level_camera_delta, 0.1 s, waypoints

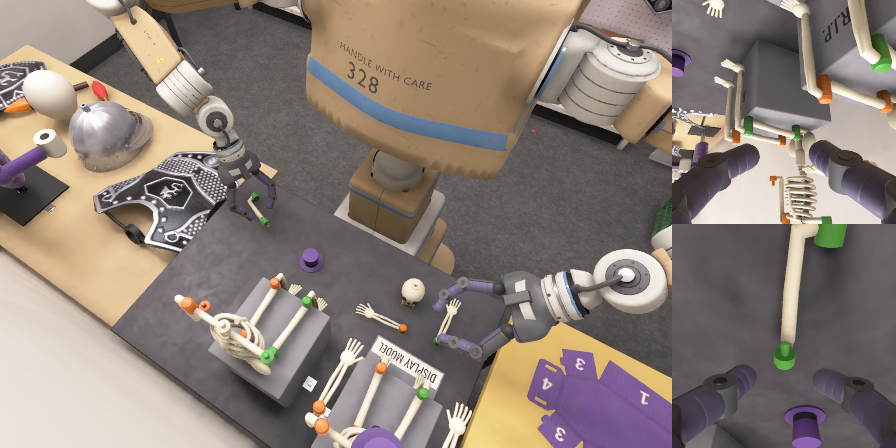R -180 769 496, 25 91 -32, 79 0 61, 35, tips 0 -26 146, 0 26 146. L 159 580 174, -76 64 0, 1 0 -100, 31, tips 0 24 146, 0 -23 146. Base. Camera 832, 0 86 51, 100 0 0

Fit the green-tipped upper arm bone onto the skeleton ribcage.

R507526491500499500490t500506500i500495500 L500500499500500500501t500500500i500499500 B500501500
